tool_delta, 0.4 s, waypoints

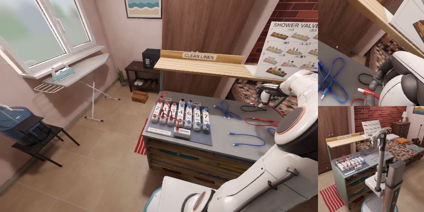R 636 467 510, 10 99 5, 45 -9 89, 0, tips 25 51 154, 27 78 157, 9 64 89, -15 61 79, -32 60 72. Base. Head 14 43. Camera 1541, 0 69 73, 100 0 0

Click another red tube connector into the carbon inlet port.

R483466442497449490500t503526485i504476484m500500500r500500500l501500500
